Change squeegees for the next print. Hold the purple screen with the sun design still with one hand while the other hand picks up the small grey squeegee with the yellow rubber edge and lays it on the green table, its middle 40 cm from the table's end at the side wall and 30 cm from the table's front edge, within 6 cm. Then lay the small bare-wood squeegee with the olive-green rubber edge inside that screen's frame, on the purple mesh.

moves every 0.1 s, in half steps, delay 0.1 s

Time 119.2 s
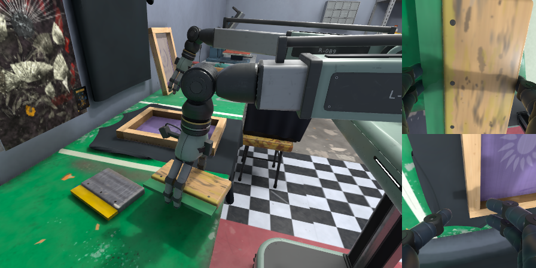C528 R475571489463593497472486405043t500469646i512530647m488530647e518515477 L497587350492600504548500588109t500564647i512437647m488437647e526525339

L494486637500490500500
L494486637501490498500
L494486637503490500500
L493486635503490500500
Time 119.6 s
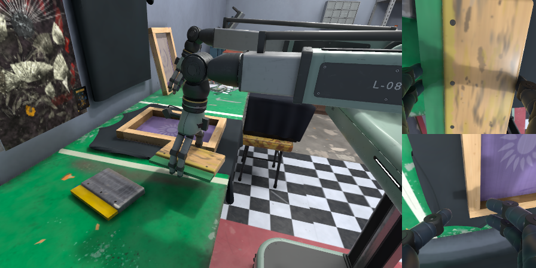C528 R475571489463593497472486405043t500469646i512530647m488530647e518515477 L495585377492600503542500591109t500564647i512437647m488437647e522523364

L494486637502490501500
L493486635500492500500
L496486635500492500500
L494486634503492500500
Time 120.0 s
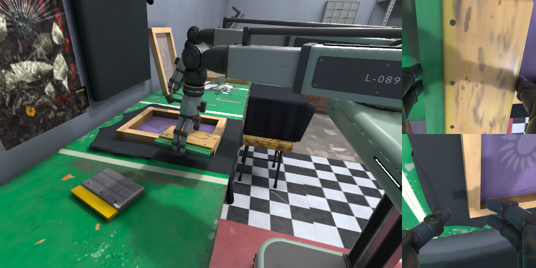C528 R475571489463593497472486405043t500469646i512530647m488530647e518515477 L494584398492600502537501593109t500564647i512437647m488437647e520522380

L496486635503490500500
L494488634502490501500
L496490635502490501500
L494504634502492501500
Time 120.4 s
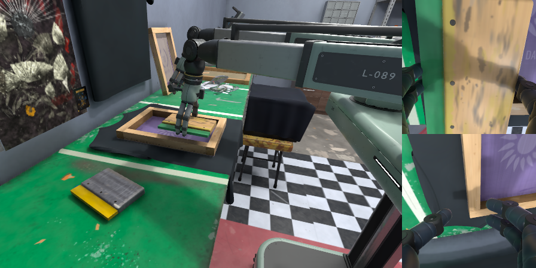C528 R475571489463593497472486405043t500469646i512530647m488530647e518515477 L493582422492600502532501595109t500564647i512437647m488437647e517520401

L495522624503492500500
L495554593
L498576556500496500500
L499578526
